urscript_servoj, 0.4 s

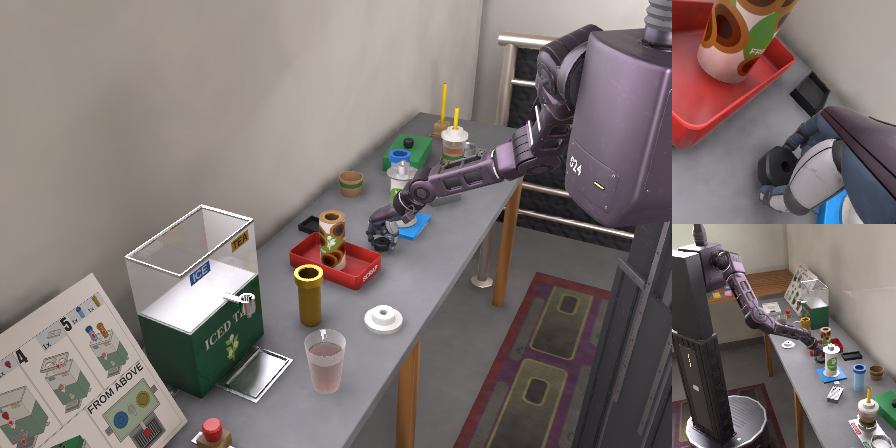R joints -22 38 20 66 41 -27 10, 263 -555 16, 0 0 -100, 78 -63 0, 21, tips 13 16 104, 13 62 105, 5 37 58, -8 34 52, -17 33 47. Torso joints 762. Base. Camera 587 699 845, -14 -85 -51, -98 18 -2
servoj([-0.3877, 0.6636, 0.3509, 1.1478, 0.7218, -0.4723, 0.1730])
rq_move(189)
set_thumb([0.013, 0.016, 0.104])
set_index([0.013, 0.062, 0.105])
set_middle([0.005, 0.037, 0.058])
set_ring([-0.008, 0.034, 0.052])
set_little([-0.017, 0.033, 0.047])
set_torso([0.762])
set_base([0.000, 0.000, 0.0000])

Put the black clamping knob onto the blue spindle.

servoj([-0.4705, 0.6860, 0.4114, 1.2855, 0.7062, -0.5489, 0.2177])
rq_move(237)
set_thumb([0.014, 0.027, 0.102])
set_index([0.014, 0.050, 0.103])
set_middle([0.005, 0.037, 0.054])
set_ring([-0.008, 0.033, 0.049])
set_little([-0.018, 0.034, 0.044])
set_base([0.000, 0.000, 0.0006])
